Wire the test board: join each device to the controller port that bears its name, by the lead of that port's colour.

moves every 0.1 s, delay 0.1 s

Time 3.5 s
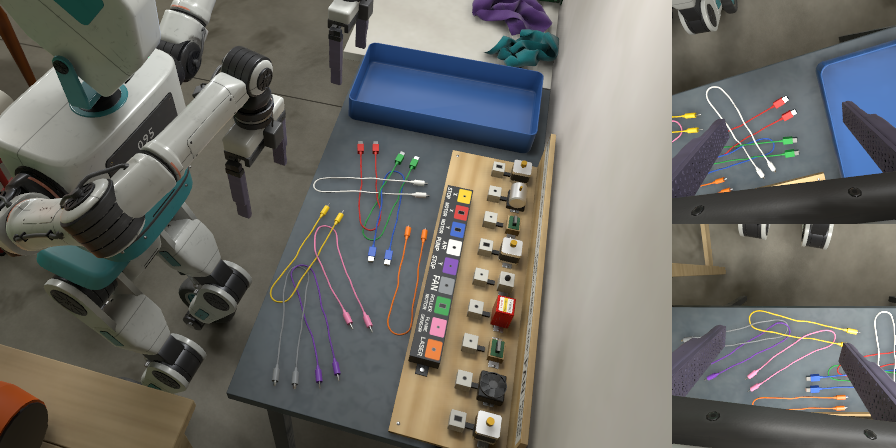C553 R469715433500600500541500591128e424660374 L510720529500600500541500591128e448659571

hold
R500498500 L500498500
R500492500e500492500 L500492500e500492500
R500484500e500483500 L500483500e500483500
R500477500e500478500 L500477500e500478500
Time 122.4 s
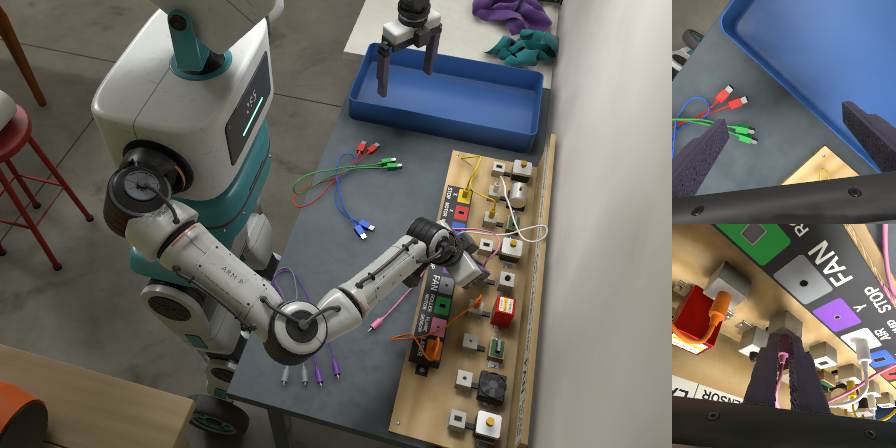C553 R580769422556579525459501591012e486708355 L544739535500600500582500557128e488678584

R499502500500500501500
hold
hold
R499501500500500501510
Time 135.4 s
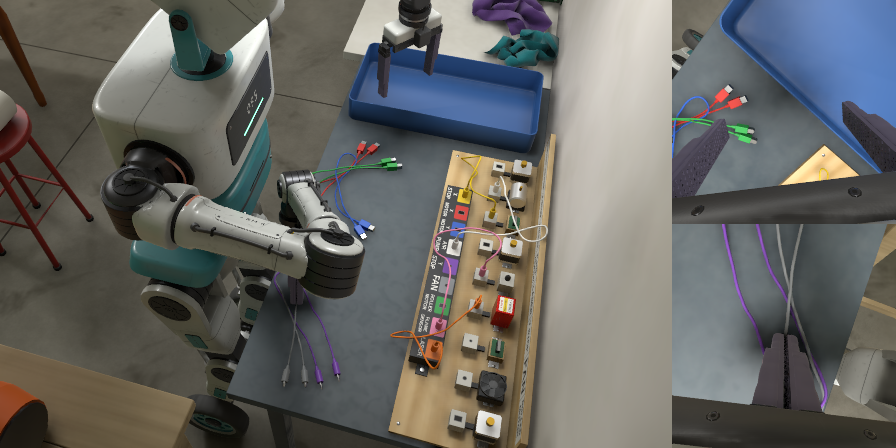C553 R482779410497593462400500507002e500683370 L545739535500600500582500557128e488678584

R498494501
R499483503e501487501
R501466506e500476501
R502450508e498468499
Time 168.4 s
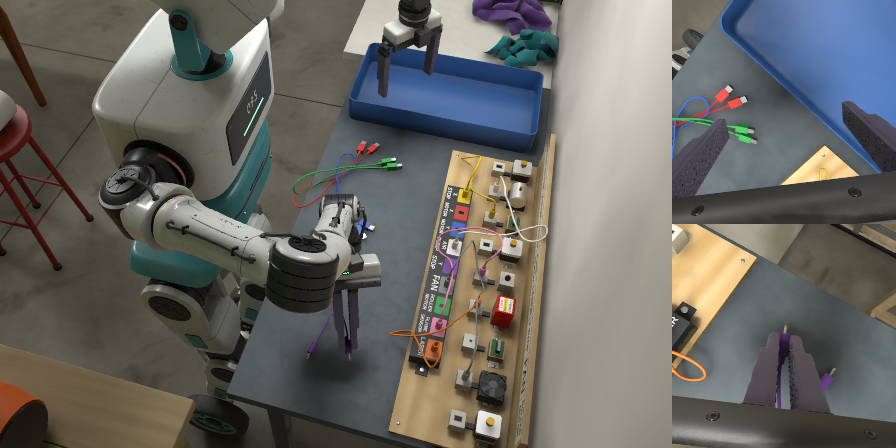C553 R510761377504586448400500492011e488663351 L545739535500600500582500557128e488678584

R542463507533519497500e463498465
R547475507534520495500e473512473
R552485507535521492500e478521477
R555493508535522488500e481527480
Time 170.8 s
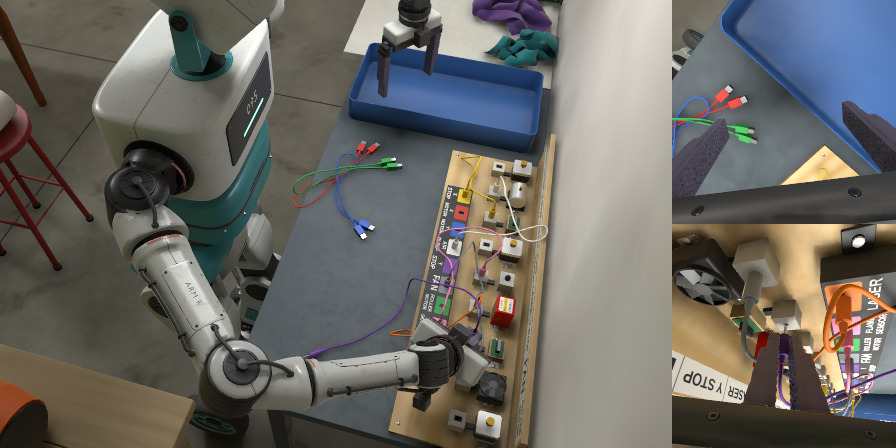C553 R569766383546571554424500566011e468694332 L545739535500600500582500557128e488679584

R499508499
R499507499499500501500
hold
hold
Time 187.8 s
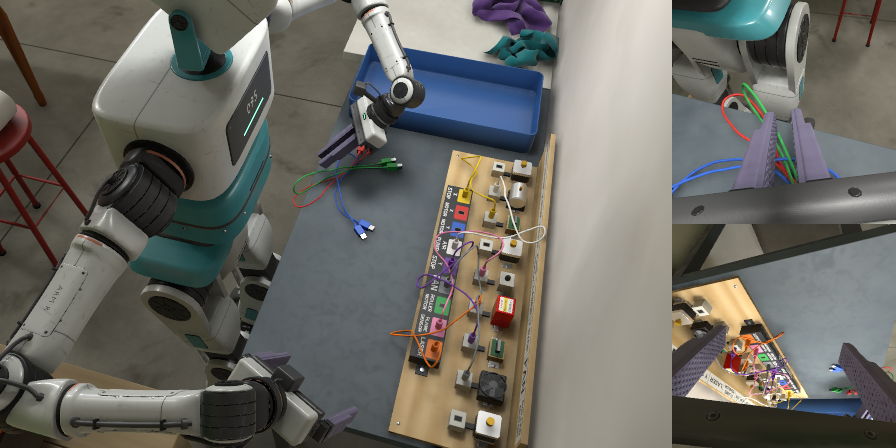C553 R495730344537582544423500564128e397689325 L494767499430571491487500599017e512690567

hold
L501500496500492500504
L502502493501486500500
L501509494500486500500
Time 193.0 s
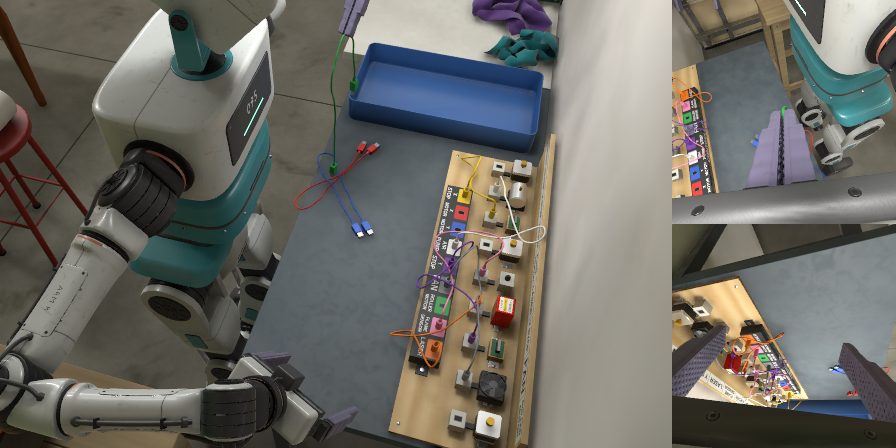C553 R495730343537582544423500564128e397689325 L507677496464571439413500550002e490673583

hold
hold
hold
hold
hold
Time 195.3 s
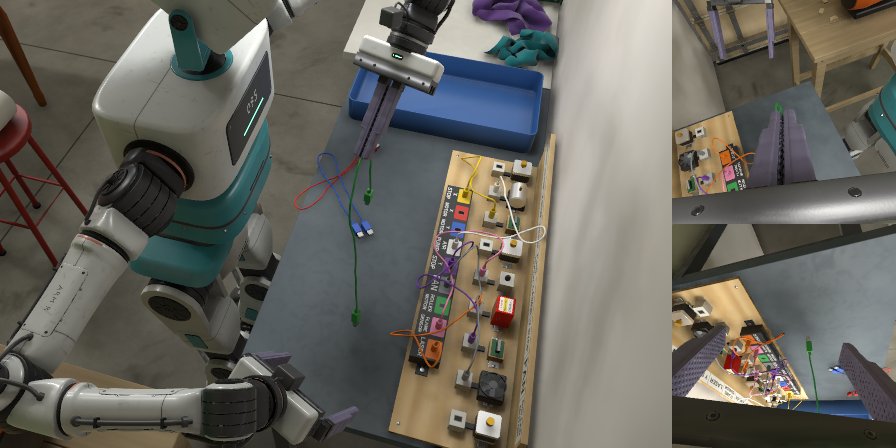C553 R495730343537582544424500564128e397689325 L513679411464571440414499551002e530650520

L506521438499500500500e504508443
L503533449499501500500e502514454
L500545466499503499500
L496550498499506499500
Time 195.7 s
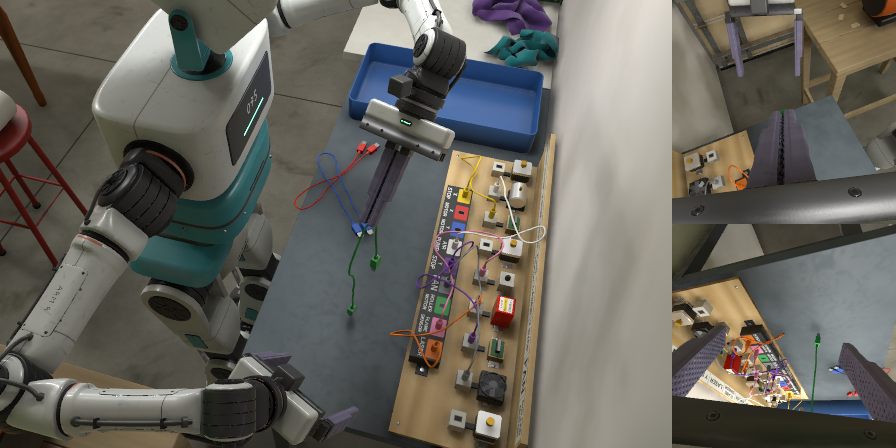C553 R495730343537582544424500564128e397689325 L514688388463571441415499552002e531653502

L492552528499509500500
L489551544499511501500
L487550546500512501500e507530533
L487550545501512500500e503526530
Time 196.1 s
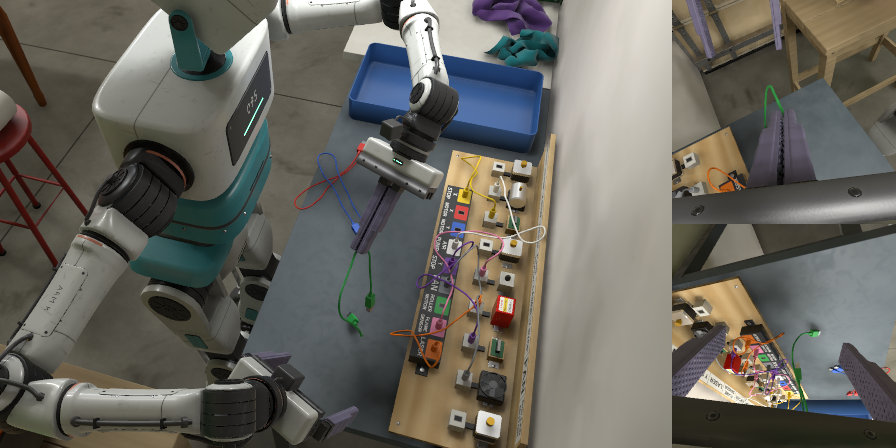C553 R495730344537582544423500564128e397689325 L510713398454570445423500564002e535670512

L488550545501513500500e501528528
Re501502500 L488550545501513500500e499529527
L488550545501512500500e496527527
L488550545501512500500e495525523
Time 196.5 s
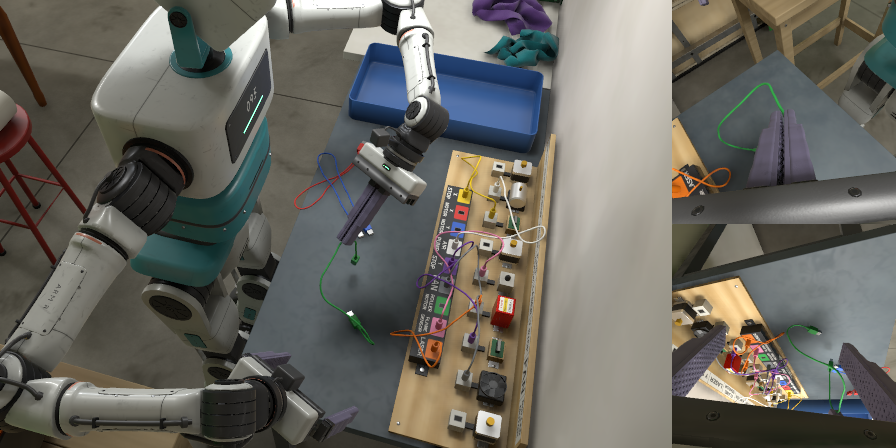C553 R495730344537582544423500564128e397688325 L505733416446570454435500576002e535680522

L488549545501513500500
L487550545500513500500
L488549544500512500500
L489546541501511499500
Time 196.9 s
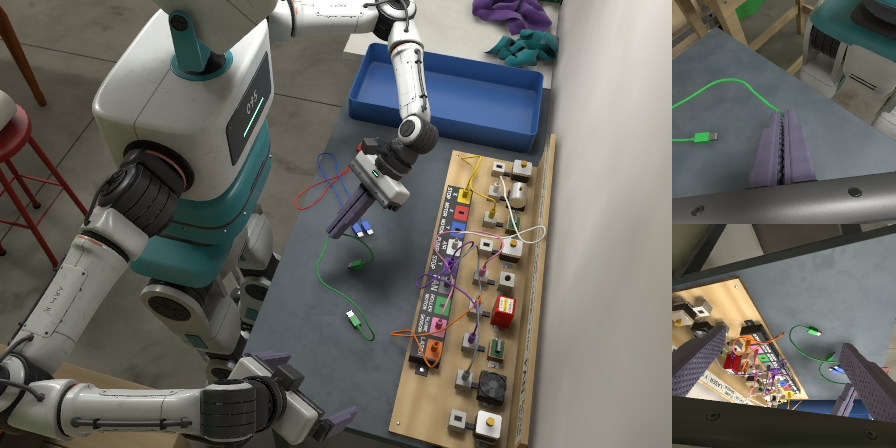C553 R495730343537582544424500564128e397690325 L500756436438570465451500587002e532692533

L490542537501510499500
L492530527501508500500e495509507
L496518517500505500500e498503503
L499508508
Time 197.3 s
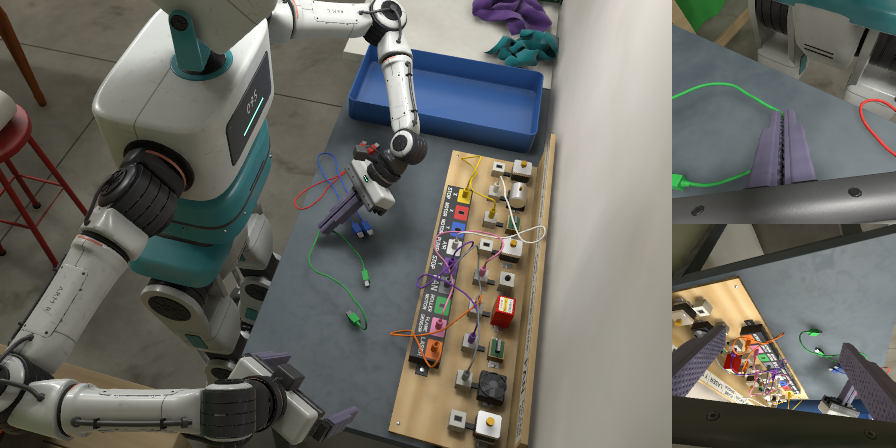C553 R495730343537582544423500564128e397689325 L495773452434570475464500593002e529699539

hold
L500500499
hold
hold
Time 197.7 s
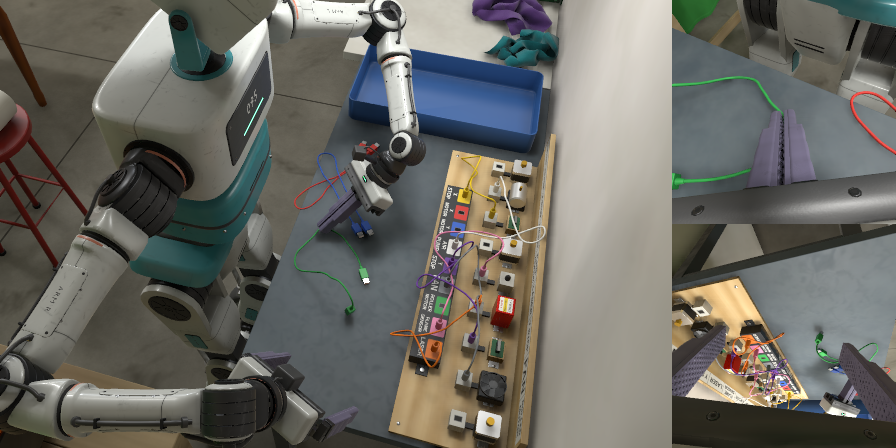C553 R495730343537582544423500564128e397689325 L495775454433571476466500594002e528699539

hold
hold
hold
hold
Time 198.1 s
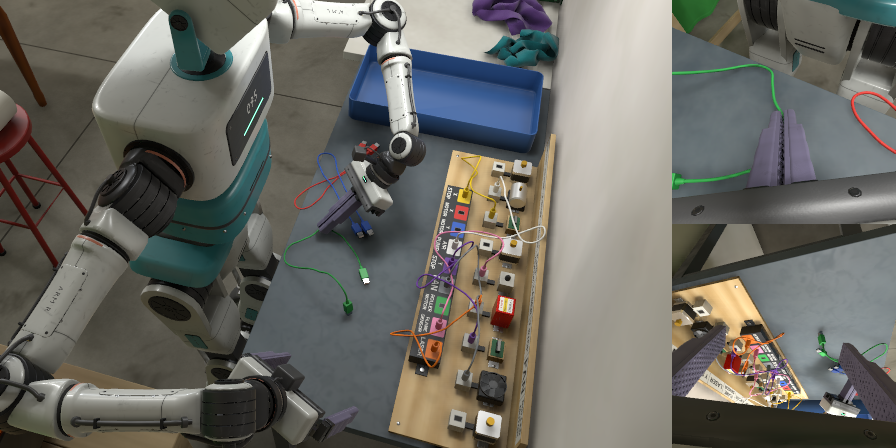C553 R495730343537582544423500564128e397689325 L495775454433571476466500594002e528699539

hold
hold
hold
hold
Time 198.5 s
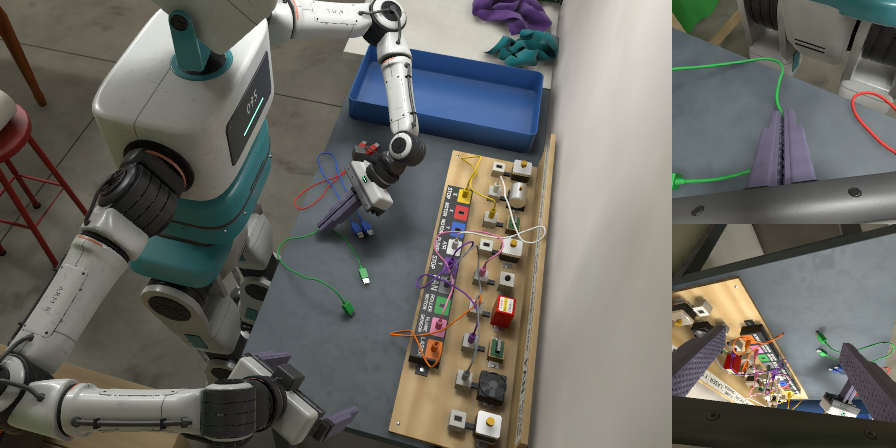C553 R495730343537582544423500564128e397689325 L495775454433571476466500594002e528699539

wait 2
L500500500500500500540
L500500500500500500540
L500500500500500500540
L500500500500500500540
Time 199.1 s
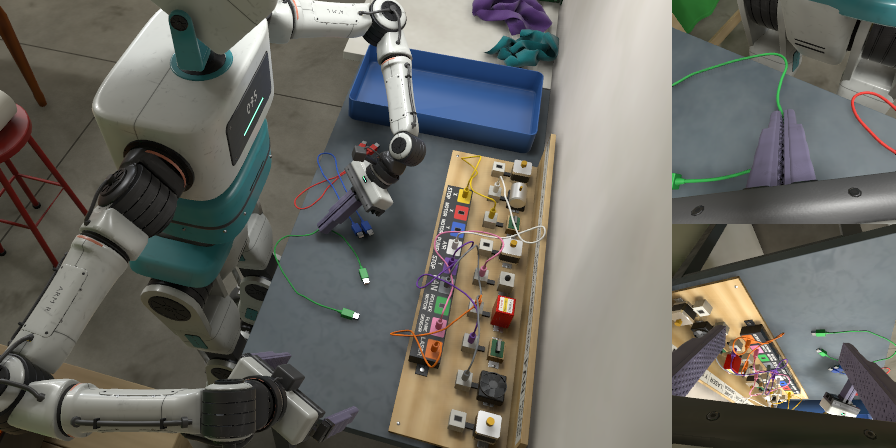C553 R495730343537582544423500564128e397689325 L495775454433571476466500594002e528699539

L500500500500500500540
L500500500500500500529
hold
hold
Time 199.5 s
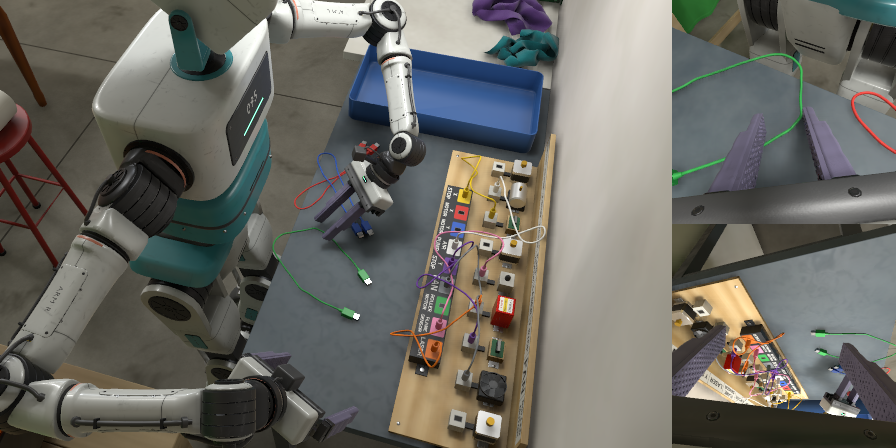C553 R495730343537582544423500564128e397689325 L495775454433571476466500594048e528699539

R501501501500500500460 L500499500
R502504506499499501460 L503493501
R503508514497497503460 L507486504
R507515527492493506460 L515477513501503498500
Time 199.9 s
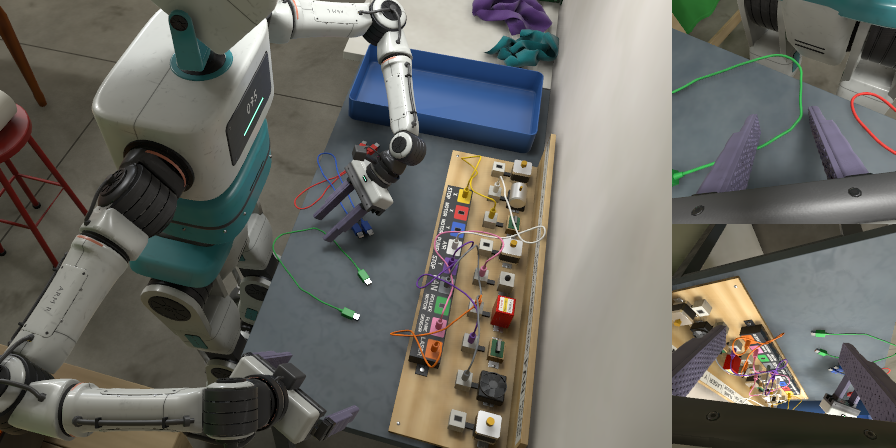C553 R496731345535583543423500563107e399688324 L496773454433571476466500594055e528698540

R511521539486488509460 L523471523502507496500
R512525545481485512460 L528478539502514492500
R512526546478483513460 L531490552502521488475
R511524543477482511475e589471503 L530494554502525486500e495478514
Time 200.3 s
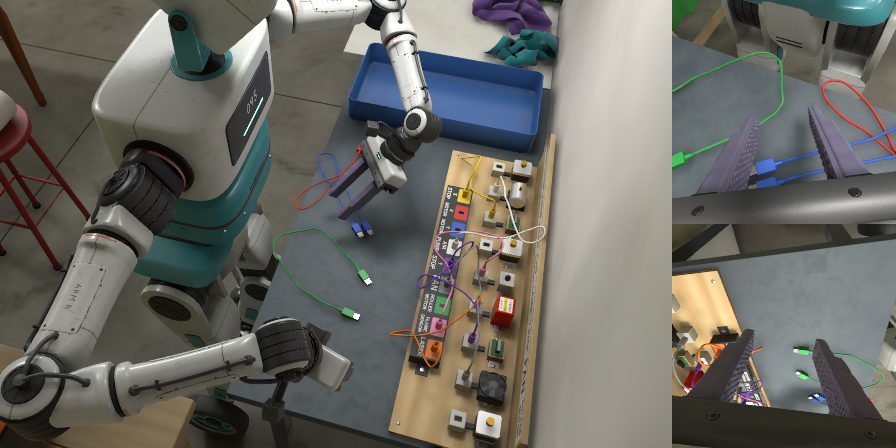C553 R500739360518594530414500550056e416677319 L505764465437576485477500597055e528691544

R511521540477482508500e590485514 L528492550501526485500e495478513
R510520539478483507500 L526490546500526484500e492481516
R511518539477483505500 L525488544498526484500
R511518539477483504500 L524487544496527485500
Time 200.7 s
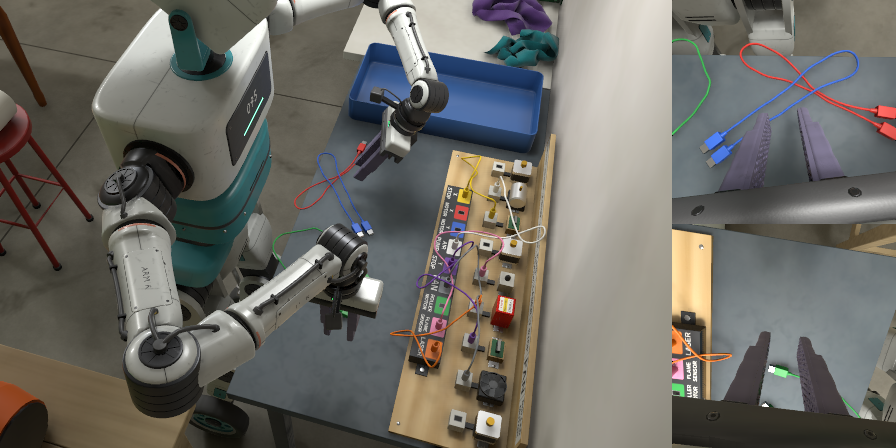C553 R505750378499600497403499525031e457667325 L517760487455589506515501599030e525682552

R510518539477483502500 L524486543495526486500
R510518538477483500500 L523485542494525487500
R511519540477483499500 L524484543493525487500
R512519545477484498500e542517595 L525481545492524488500
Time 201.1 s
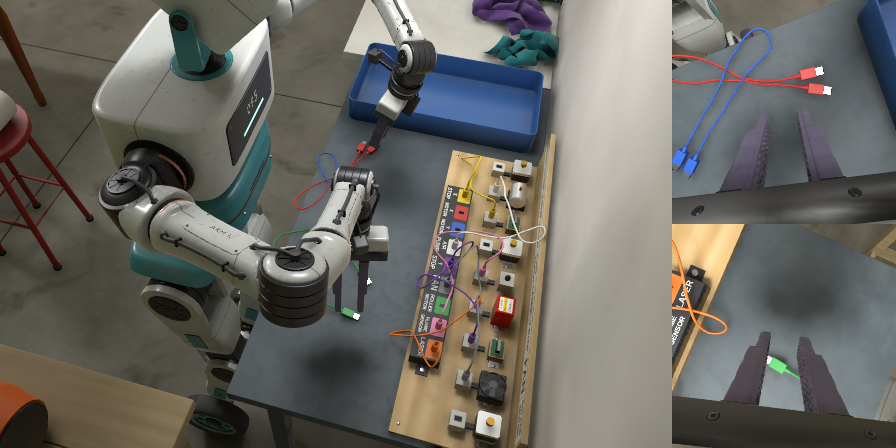C553 R509758395500592461400500499031e491666355 L528754506480597512553501585030e513677567

R511517545480485497500e526521588 L523480542492521491500
R506510528489490498500e510524545 L513488525496513495500
R501503508e502526503 Le494497503
R501501499e499525487
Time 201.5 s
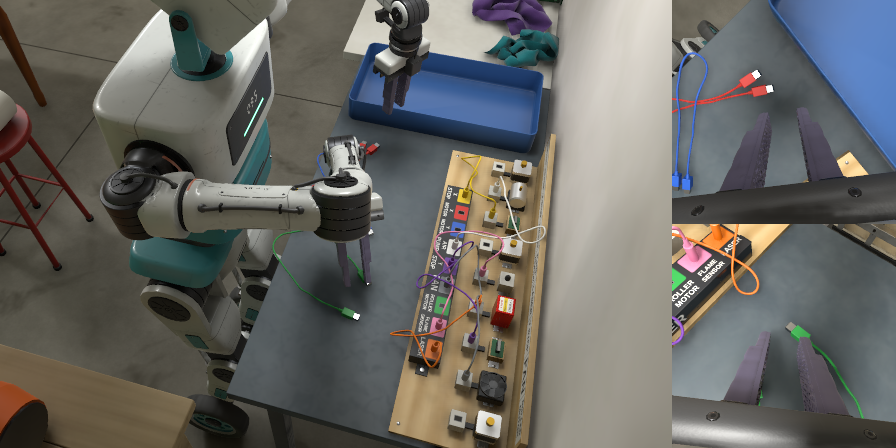C553 R514765412513577437402499479031e504676389 L537747523496600504575500566030e496678580

Re497526487 L501500499500500500540
R504505516496497498500 L507494514498504499540e489500506
R509512536491494497500 L517483530496509497540
R509513538492494498500 L517482532496508497540
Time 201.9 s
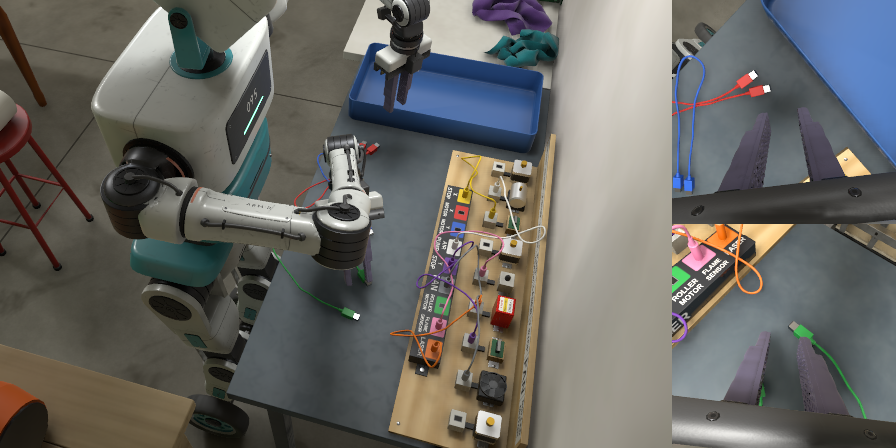C553 R515766414515576437403500478031e504687388 L539745525497600504577500564042e494676581

R507508527 L512486522498504498540
R504505512 L506493510500501499540
R502502504 L503497503501500500525
hold
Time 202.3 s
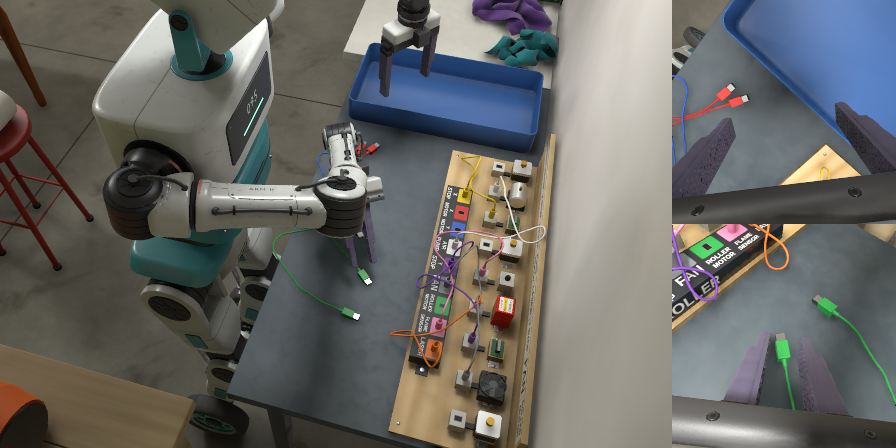C553 R518770427519571432404499473031e503692404 L544739535500600499582500557121e487678584

hold
hold
hold
R499504496500489500500
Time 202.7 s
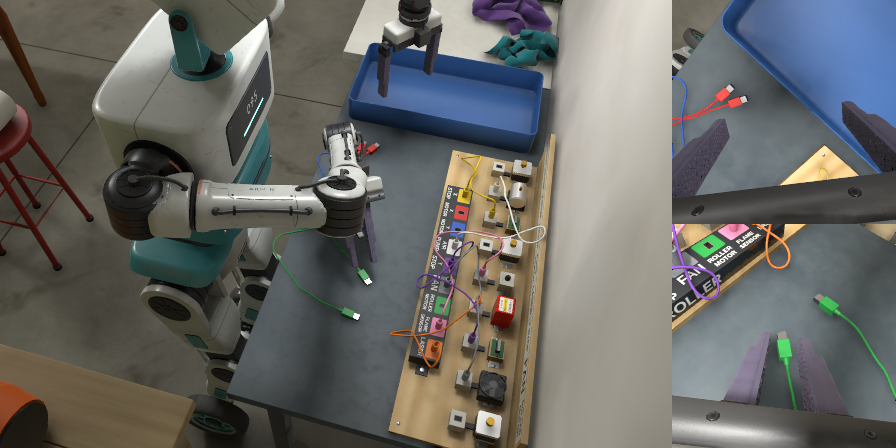C553 R518770427519571432404500472031e503692404 L545739535500600500582500557127e488678584

R499508494499479499500
R499509494499482499500
R499510497500489500500
R500513499500495501500
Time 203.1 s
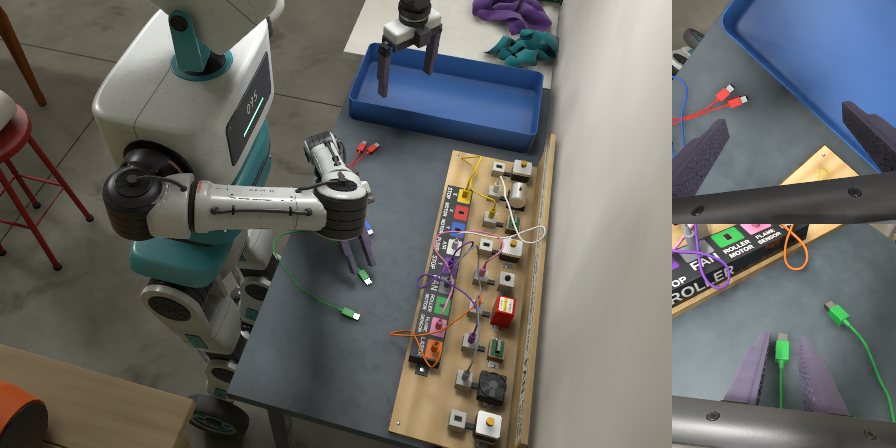C553 R517773425534570438412500452031e504691401 L544739535500600500582500557127e488678584

R500515500500498501487
R500510500
R500505500500500500469
hold
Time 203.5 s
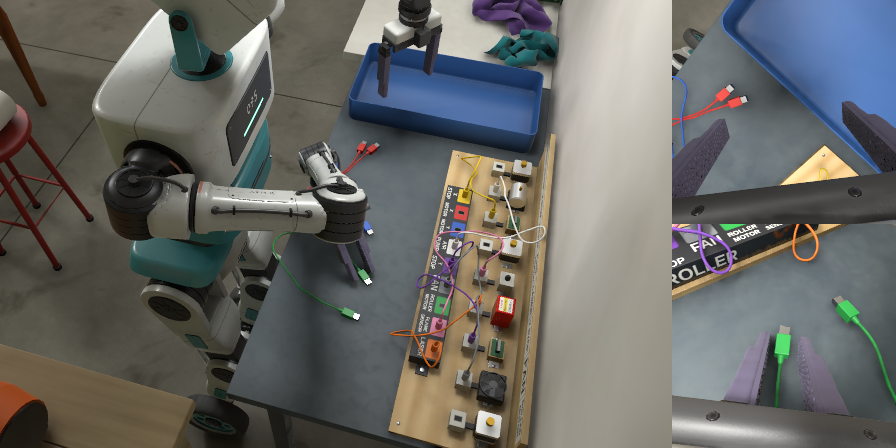C553 R518778424537570439415500448023e503693401 L544739535500600500582500558127e488678584

hold
hold
R500501500
R500494500502502501500
R501484500503505501500
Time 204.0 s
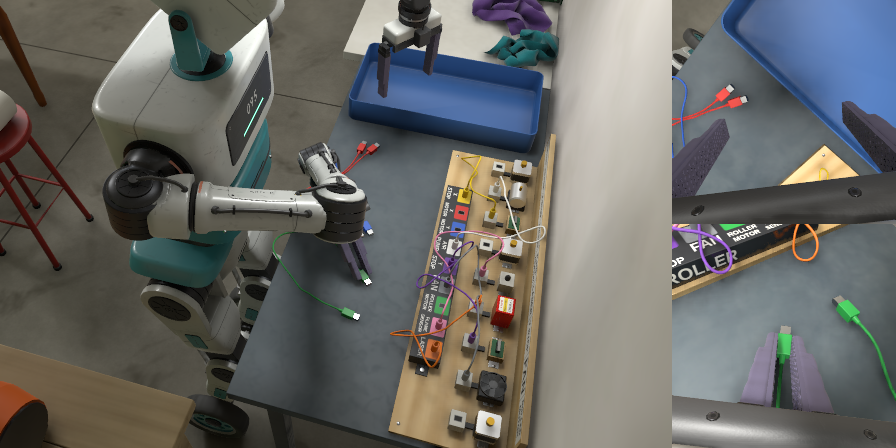C553 R517778424537570439415500448015e503693402 L544739535500600500582500558127e488678584

R504469499505515502500e503482487
R507458498509526504500e504465486
R510453495512534504500e502450482 Le499500500
R511452492514538502500e498452475 L500500500
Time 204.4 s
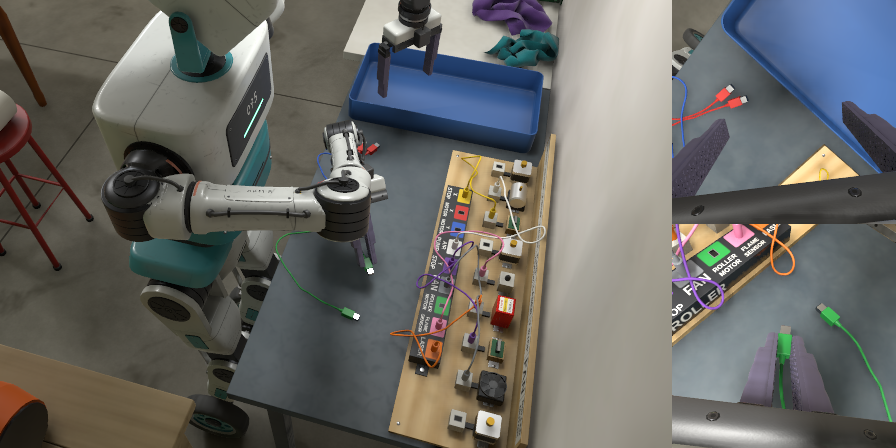C553 R520763424516578440403501475015e504684396 L544739535500600500582500558127e488678584

R515460484516540500500e495473460
R519471475517541498500
R521482466516541495500
R521491463514541493500
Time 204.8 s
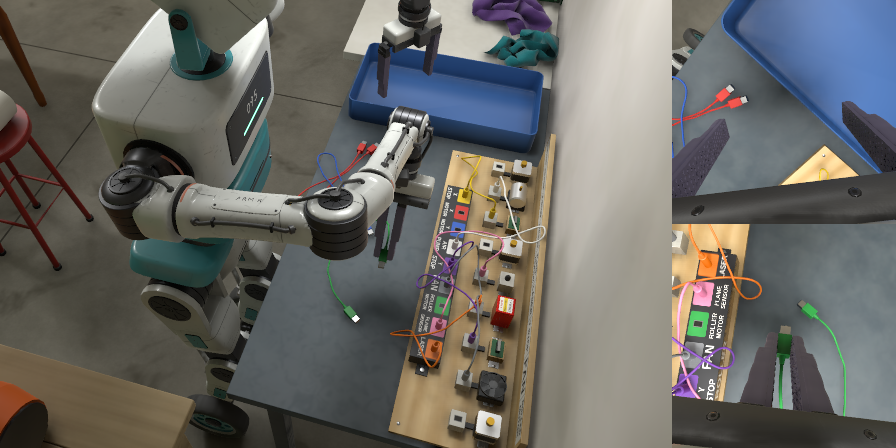C553 R527747415485592462407500537015e502671379 L544739535500600500582500558127e488677584

R520496462512542490500
R520497461511542488500e474501449
R518497461509542485500e469497451
R517497461507543484500
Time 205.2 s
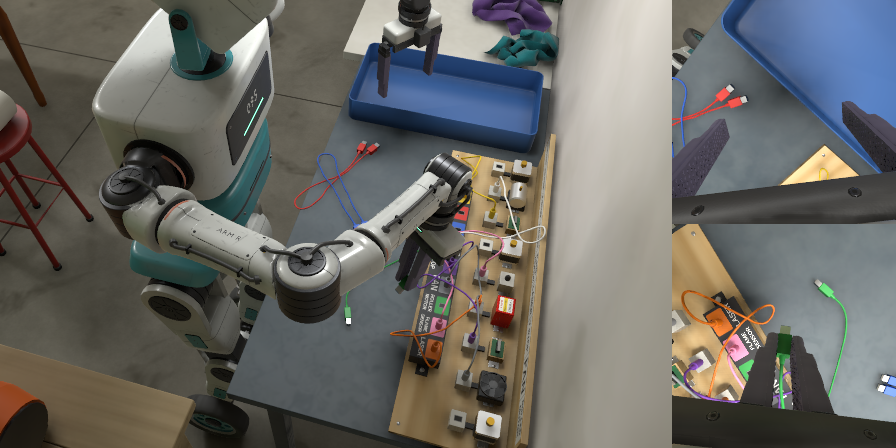C553 R536745398486599491449500586015e493671355 L544739535500600500582500558127e488677584

R515498462504544483500
R514498462501544483500
R513498463498544482500
R513498464495544483500e481495485
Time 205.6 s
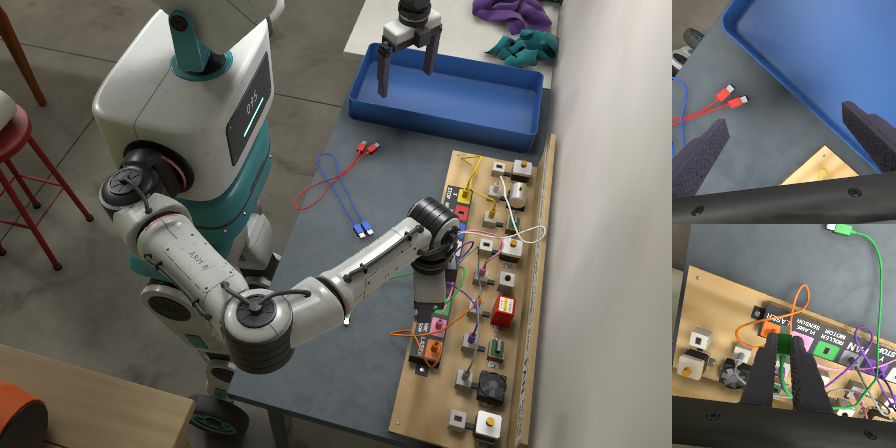C553 R543743381511599497515501599015e478671338 L544739535500600500582500558127e488678584

R513498464492545484500e494494496
R513499464490546485500e505494505
R514500464487545487500
R515499464485545489500
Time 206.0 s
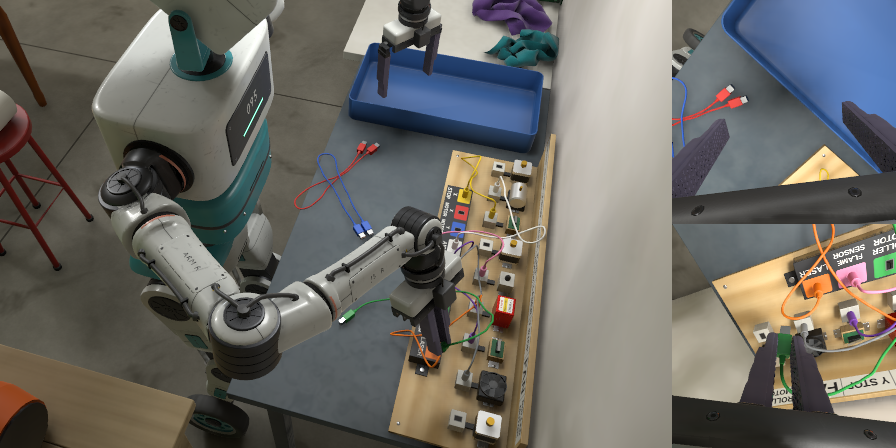C553 R549743362523591467580501560015e477669337 L544739535500600500582500558127e488678584

R516503464484544492500
R517507466484541495500
R512514475486533498500
R507521486490524499500e527519539
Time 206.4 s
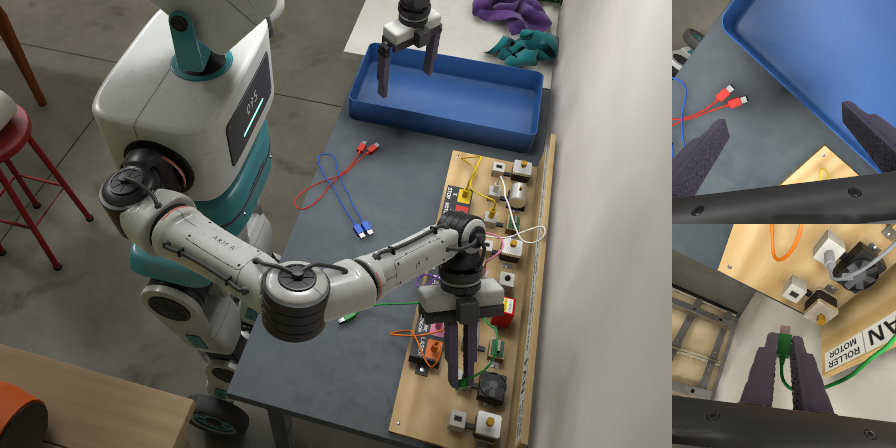C553 R556745349503580441600501507015e489673349 L544739535500600500582500557127e488678584

R505524492492520500500
R505525494493518500500
R502529497494513500500
R500530500497507500500
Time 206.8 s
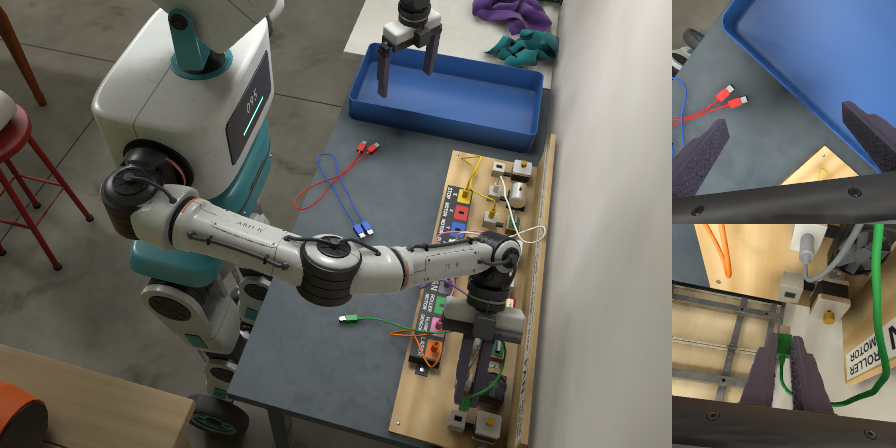C553 R558757345482572432597500474015e500687372 L544739535500600500582500557127e488677584

R500522501499503501500
R501512501
R501505501
R500502500
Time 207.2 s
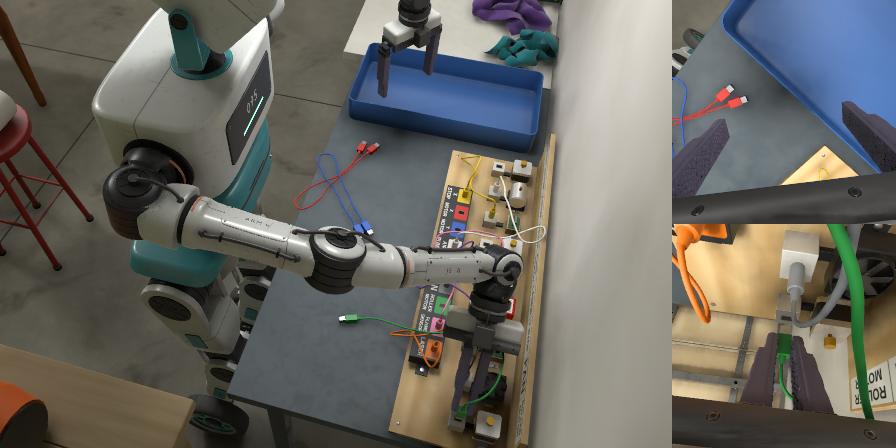C553 R558764345480571432596501472015e501693378 L544739535500600500582500558127e488677584

hold
hold
R500503501500500499500
R500506502
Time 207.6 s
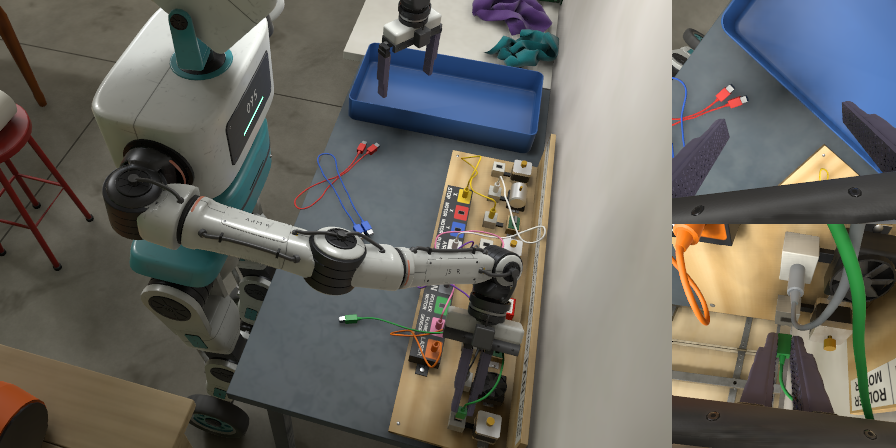C553 R558764345480571432596500472015e501693378 L544739535500600500582500558127e488677584

R500507502
R500507501
R500507501
R500508501501499500500
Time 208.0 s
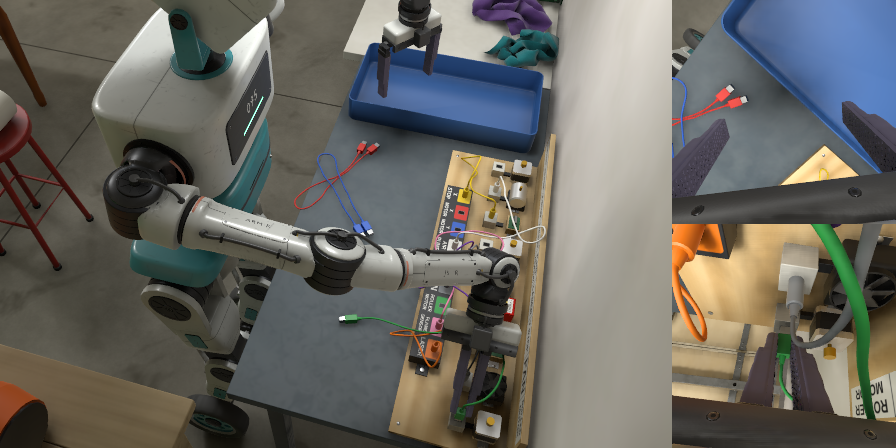C553 R558767346480570432596499472015e501694379 L544739535500600500582500558127e488677584

hold
R500506501502500500500
hold
hold
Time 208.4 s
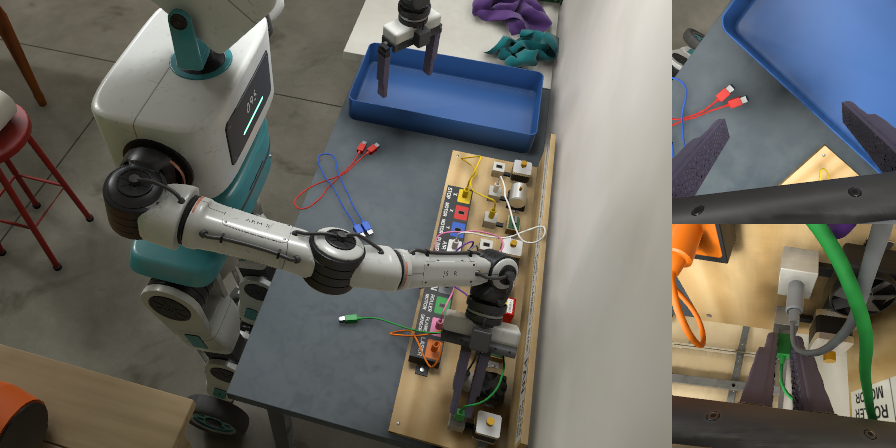C553 R558768346481571432596499472015e501695380 L544739535500600500582500557127e488677584

R500507502
R501511503502500500500
R501515504503500500500
R501518506504499500500
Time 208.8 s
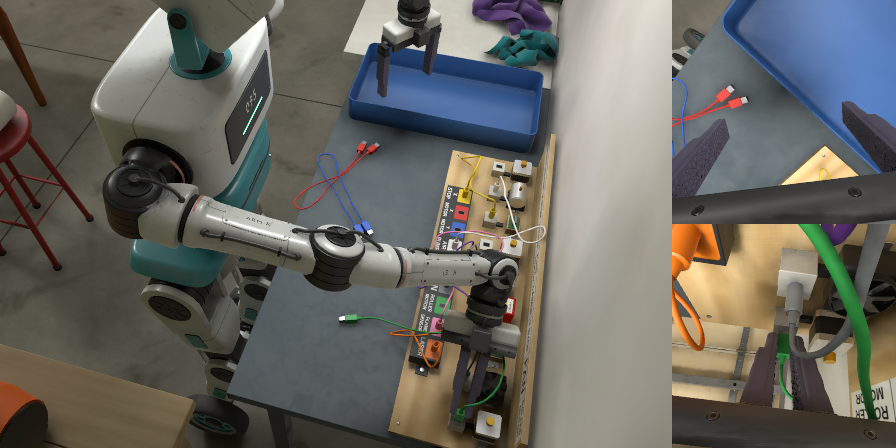C553 R558768346480570431596499472015e501696382 L544739535500600500582500558127e488677584

R501521507505499499500
R502523507506499499500
R502521507
hold
